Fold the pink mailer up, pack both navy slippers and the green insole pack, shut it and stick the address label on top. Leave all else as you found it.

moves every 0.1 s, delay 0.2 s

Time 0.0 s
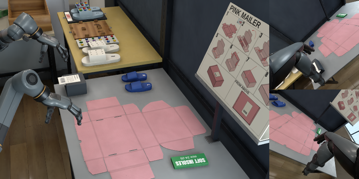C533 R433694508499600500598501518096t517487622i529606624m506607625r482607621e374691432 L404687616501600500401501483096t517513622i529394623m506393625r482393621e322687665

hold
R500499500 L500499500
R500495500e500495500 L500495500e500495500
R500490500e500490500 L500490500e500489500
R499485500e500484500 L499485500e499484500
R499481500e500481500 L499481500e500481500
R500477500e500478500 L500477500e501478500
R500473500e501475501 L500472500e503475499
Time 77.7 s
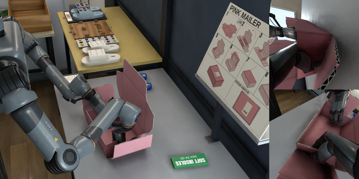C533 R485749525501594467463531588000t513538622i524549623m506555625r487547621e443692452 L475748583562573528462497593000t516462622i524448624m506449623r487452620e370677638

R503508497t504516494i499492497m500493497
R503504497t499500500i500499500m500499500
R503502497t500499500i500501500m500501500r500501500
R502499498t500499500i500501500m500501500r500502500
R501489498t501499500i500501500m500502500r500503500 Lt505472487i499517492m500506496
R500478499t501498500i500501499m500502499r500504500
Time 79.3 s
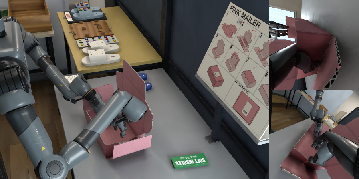C533 R487720522497600508460491591034t517522623i526571624m506572625r485572621e436690440 L475748583562573528463497593000t517462622i524448624m506450622r487452620e370677638

R514488479507500504500
R527475458515500507500
R532470448518500509500
R532475448518500509500
R529493451518500509500
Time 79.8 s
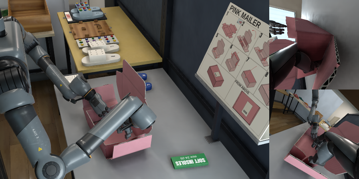C533 R497710505488595528462469587034t517522623i526571624m506572625r485572621e437687436 L475748583562573528463497593000t517462622i524448624m506450622r487452620e370677638

R525514456517500508500e511491497
R516532470514500507500e510494501
R507540487509500505500
R498539505505500503500
R492531518502500501500
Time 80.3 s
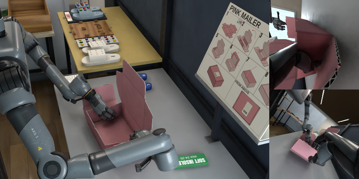C533 R504721490477583552467444576034t517522623i526571624m506572625r485572621e441685437 L475748582562573528463497593000t517462622i524448624m506450622r487452620e370677638

R488518527
R485506532
R484499534
R484495535
R484495535
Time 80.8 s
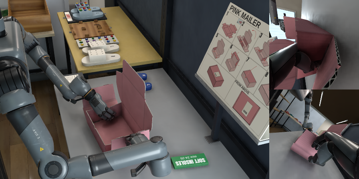C533 R498727506477582552467443575034t517522623i526571624m506572625r485572621e437691442 L475748583562573528463497593000t517462622i524448624m506450622r487452620e370677638

R484498534m500499499 Lt505473488i499518492m500507496r500504498
R486503529
R489508524
R493515517499500500500i500501500
R495519512498500499500i500502501m500501501
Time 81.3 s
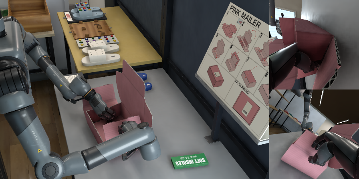C533 R491727521477582552467443575033t517522623i526570624m506571624r485572621e433695446 L475748583562573527463497593000t517463623i524448624m506450622r487453620e370677638

R498518509493500496500
R499516508488500494500
R500516507484500493500
R502518505482500492500
R503519505482500492500i500499499
